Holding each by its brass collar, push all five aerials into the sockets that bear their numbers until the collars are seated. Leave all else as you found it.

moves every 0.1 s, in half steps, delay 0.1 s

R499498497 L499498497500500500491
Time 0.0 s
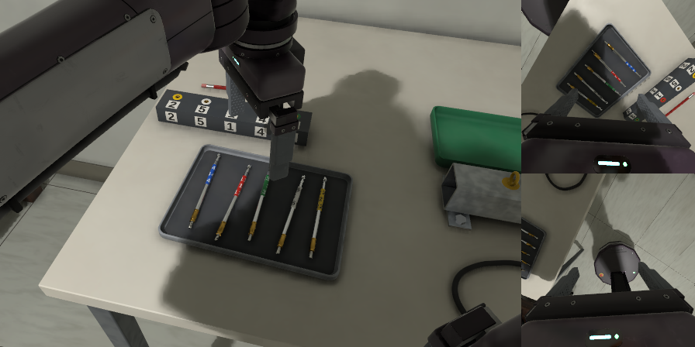C547 R530563252500600500543500410110e500529169 L498579337500600500457500590110e451531260

L499498497500502500500
L497498497500506500483
L496500494500514500500
L496502492501522498485
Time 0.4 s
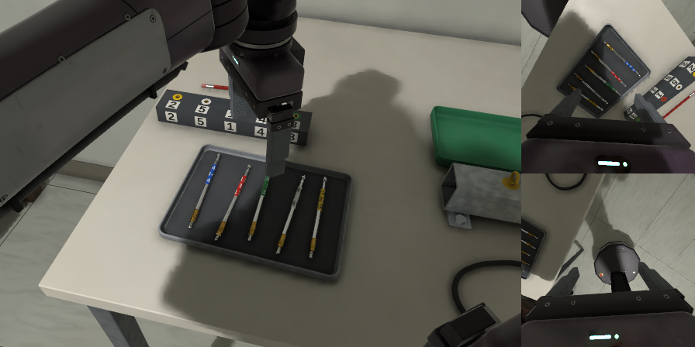C547 R530563252500600500543500410110e500529169 L498580337500600500460500592093e451531260

L496502492501530498500
L495502492501536498492
L493502491501538498500
L493504489500538500491
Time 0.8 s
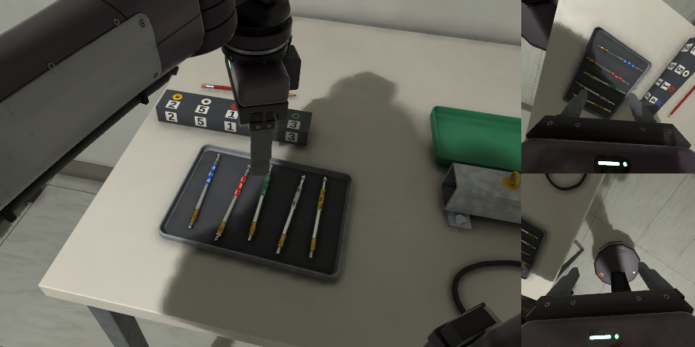C547 R530563252500600500543500410110e500529169 L497581336501600500487500599076e451531258

L495504490500538500500
L493504491501536498492
L493504491501536498500
L495506490499538497491
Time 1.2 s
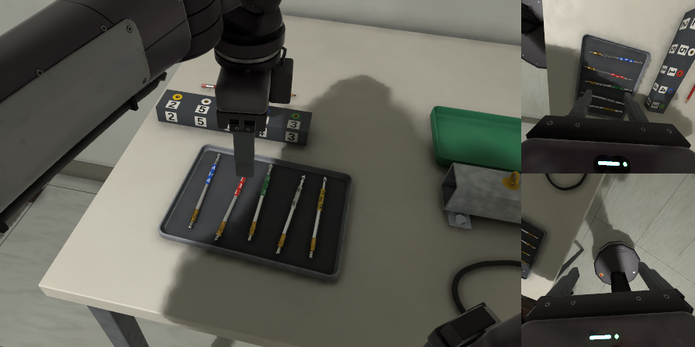C547 R530563252500600500543500410110e500529169 L496582334502600500515500599059e452531256

L495508490499538497500
L495508490499538496492
L493506489499536497500
L495506490499536497494
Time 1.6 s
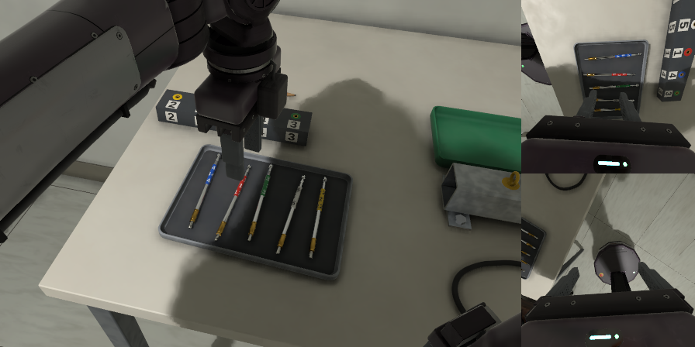C547 R530563252500600500543500410110e500529169 L495584332504600498543501590042e453531254

L495508490499538497500
L493508489499538496494
L493508489497536497500
L493508489497536497495
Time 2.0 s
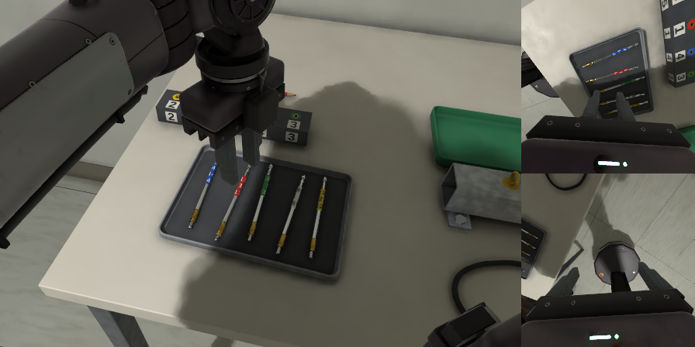C547 R530563252500600500543500410110e500529169 L494586330505600495567500574030e455531254

L495508490497538497500
L493510489497538497494
L493510489495536496500
L493510489494536498500
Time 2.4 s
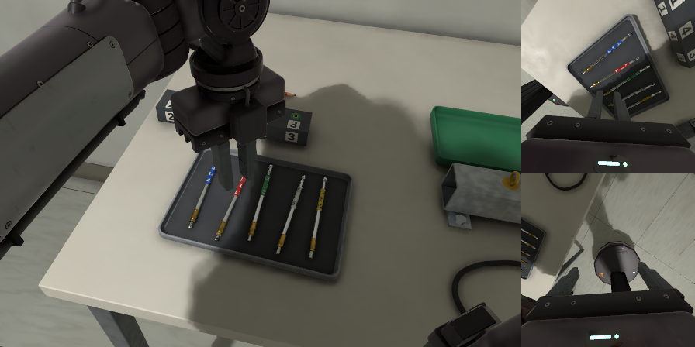C547 R530563252500600500543500410110e500529169 L492589329506599490585500552019e458530254

L493510489494538498500
L493510489494538498500
L493510489494536498500
L491510488494536498500
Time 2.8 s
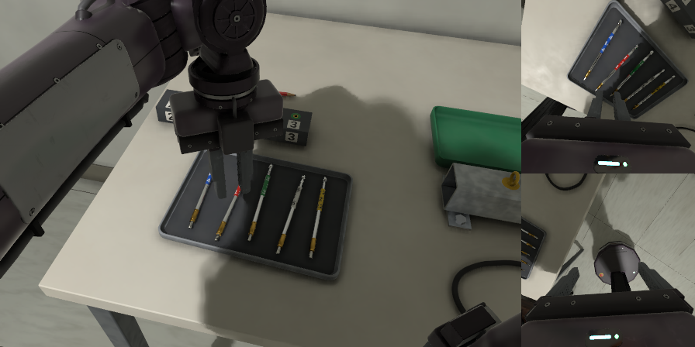C547 R530563252500600500543500410110e500529169 L491592327503599484597501525019e460530256

L491510490494536500500
L491510490494536500500
L491512488494536500500
L493512489494536500500
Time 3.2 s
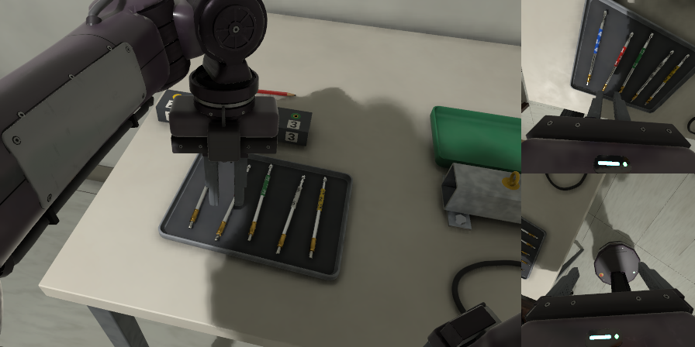C547 R530563252500600500543500410110e500529169 L489594325499598479600501498019e461530259

L493510489494534500500
L493508491494530500500
L495506492496524501500
L496504494497516501500
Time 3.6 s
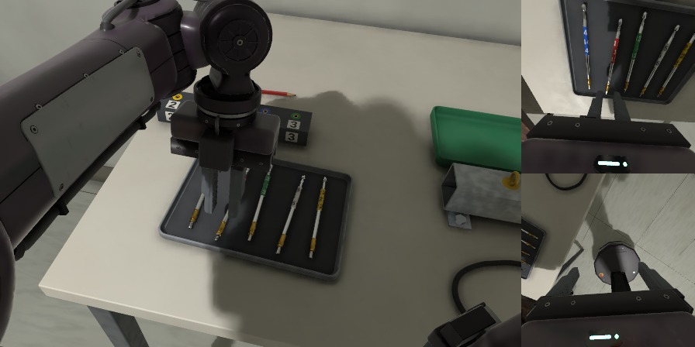C547 R530563252500600500543500410110e500529169 L488597323493597476597500475019e461529262

L497500497498508499500
L497498497
hold
hold
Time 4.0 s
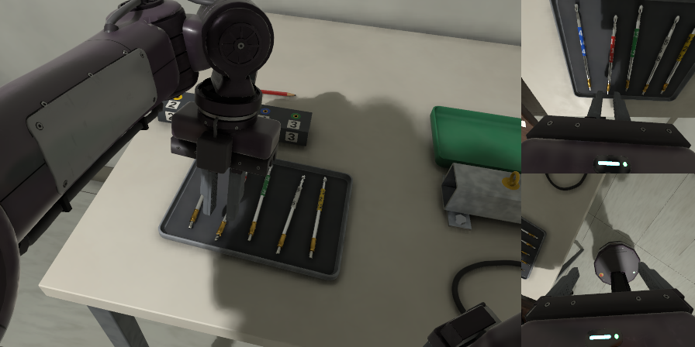C547 R530563252500600500543500410110e500529169 L488597323493597475596500472019e461529263

hold
hold
hold
L499496496
hold
hold
L499498497
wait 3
L501510498
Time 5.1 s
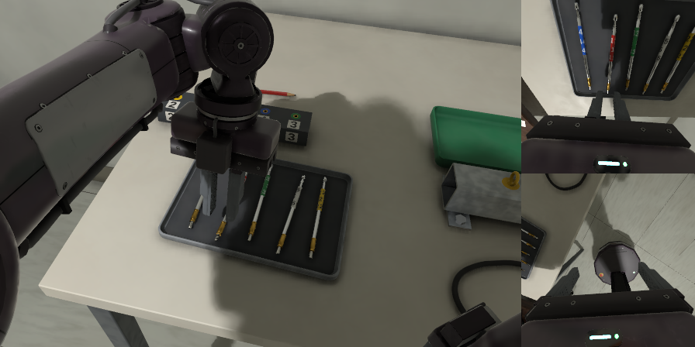C547 R530563252500600500543500410110e500529169 L488597323493597475596500472019e461529262

L501522498
L496526499500498500500
L498524499
L499518497
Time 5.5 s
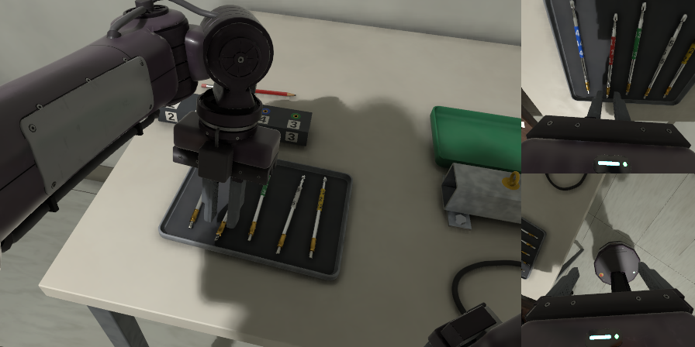C547 R530563252500600500543500410110e500529169 L488602323493596475596500472019e456530266

L499510497
hold
hold
L501498498500500500481
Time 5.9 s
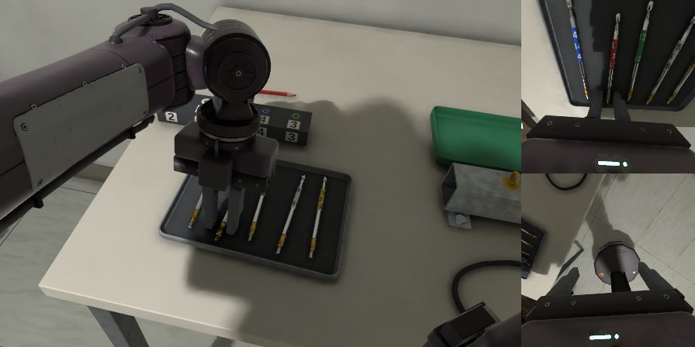C547 R530563252500600500543500410110e500529169 L488604323493596475596500472019e455530267

hold
hold
L499498497
hold
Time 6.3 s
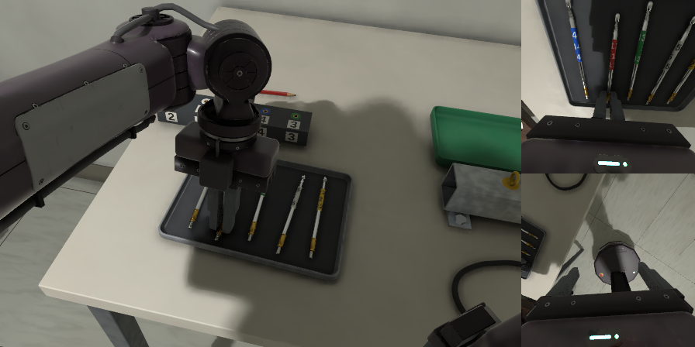C547 R530563252500600500543500410110e500529169 L488604323493596475596500472006e455530267

hold
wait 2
L499492497504500499500
L500486500510500497500
L498478506517498495500
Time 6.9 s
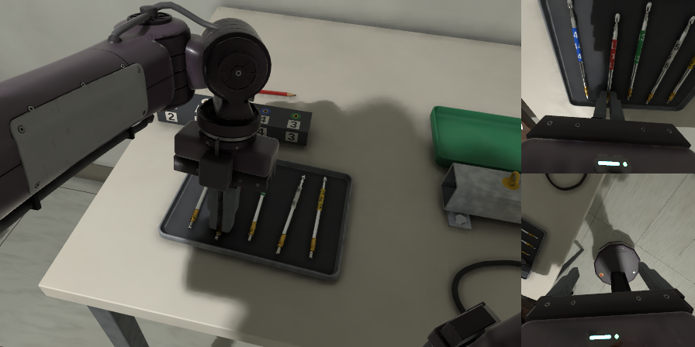C547 R530563252500600500543500410110e500529169 L488603323494597478596500472006e454530265

L498470512524498494500
L499466521531498492500
L499468532533498491500
L498472540533498491500
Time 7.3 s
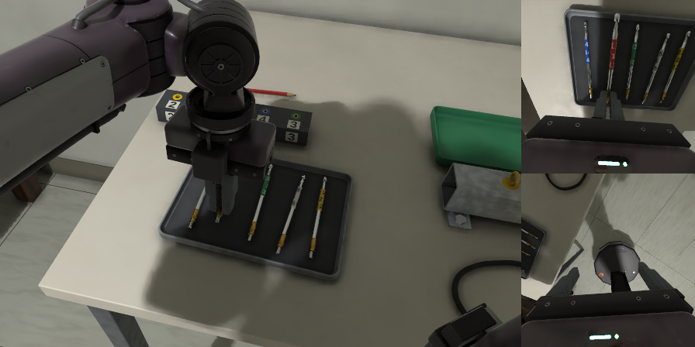C547 R530563252500600500543500410110e500529169 L488597327498600496597501474006e447531261

L499476544533500491500
L499476544536500490500
L499476544536498490500
L499476544536498490500
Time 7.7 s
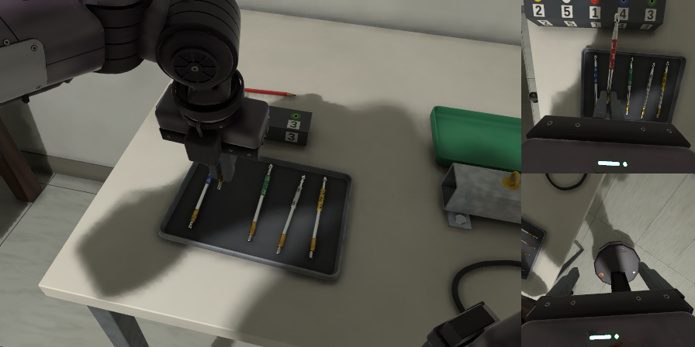C547 R530563252500600500543500410110e500529169 L488592339506597525597501475006e420525269

L501476545536498490500
L500478547536500490500
L499480549535500491500
L497484550537498492500e471452557
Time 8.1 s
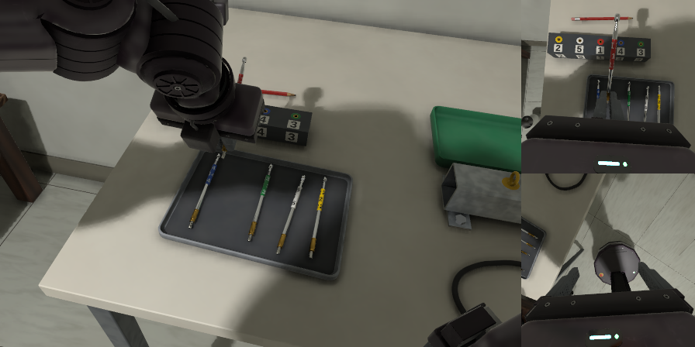C547 R530563252500600500543500410110e500529169 L488588349512586549597500476006e405513282

L497488550537498492500
L497490550537498492500
L496488552538498490500
L497490550536498490500
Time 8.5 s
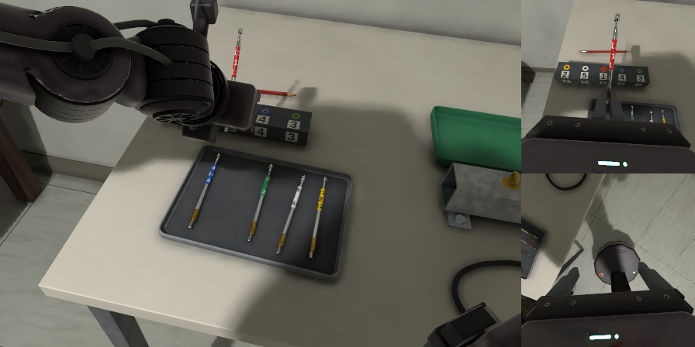C547 R530563252500600500543500410110e500529169 L488586360517569570597500477006e405506293

L498492548535498491500
L500496547537496492500
L501502543537496492500
L503508537534498493500
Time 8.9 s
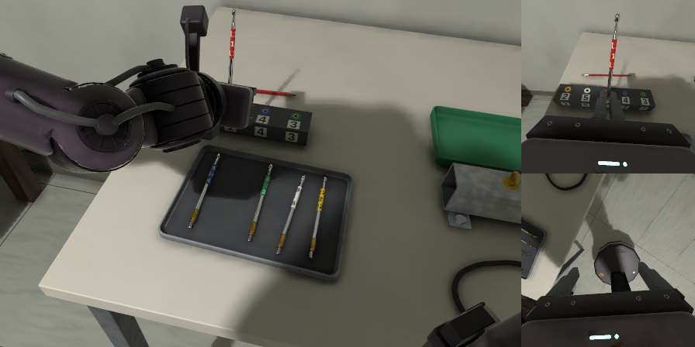C547 R530563252500600500543500410110e500529169 L488586371519547586598500479006e413510295

L506512532532498494500
L506512525525498494500
L504512518518500496500
L503510510511500498500
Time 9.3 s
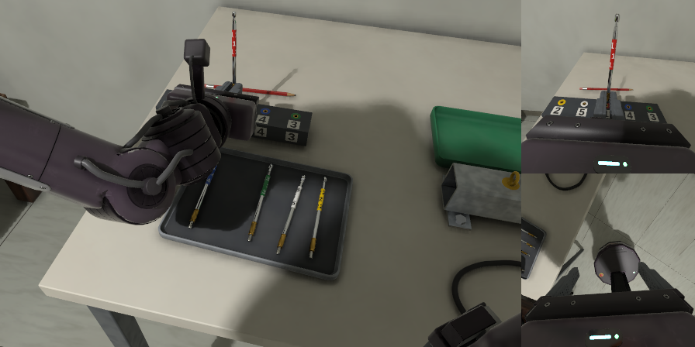C547 R530563252500600500543500410110e500529169 L489588377519530593598500480006e422517292

L501506503
hold
hold
hold
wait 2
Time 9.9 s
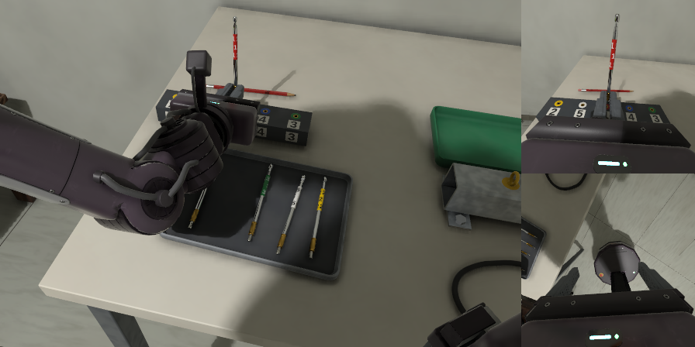C547 R530563252500600500543500410110e500529169 L490590378520527594598500480006e427519291

hold
L499504497
L497512497
L497512497
L499506497
L501504498
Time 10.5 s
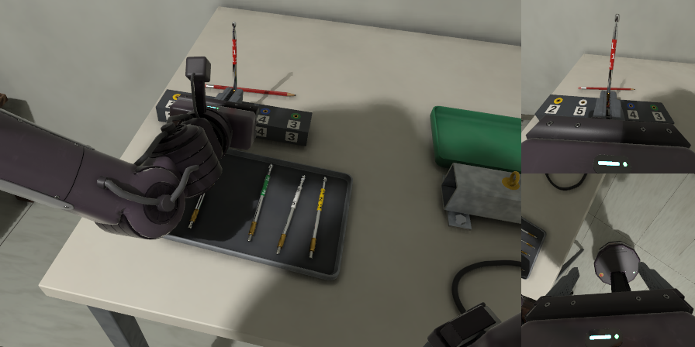C547 R530563252500600500543500410110e500529169 L489592378520526594598500480006e429520290

L501506498
L499506497
L499506496
L499504497500500500500
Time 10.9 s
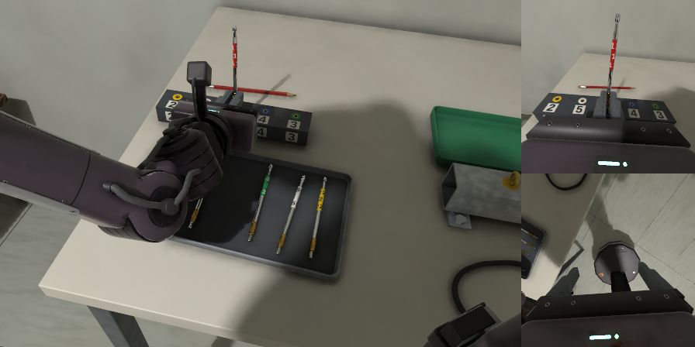C547 R530563252500600500543500410110e500529169 L490594378520526595598500480006e430521290

hold
hold
L499508496
L498514495
